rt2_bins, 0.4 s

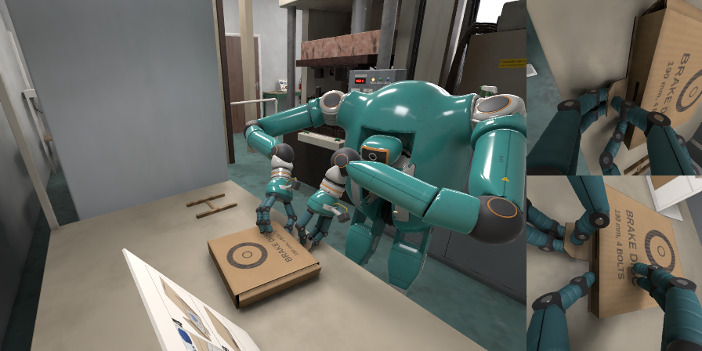R 489 -113 38, 56 42 -71, 83 -25 51, 56, tips 0 -36 145, 12 34 146, -12 40 147. L 456 -42 21, 40 -21 -89, 87 -23 44, 0, tips 0 3 142, 12 -9 146, -12 -11 146. Base. Camera 932 314 447, -63 -68 -37, -72 69 -3

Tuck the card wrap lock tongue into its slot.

0 128 128 128 128 128 128 171 128 128 128 128 128 128 128 128 128 124 130 131 129 129 128 255 128 141 135 128 112 136 128 115 134 128 128 128
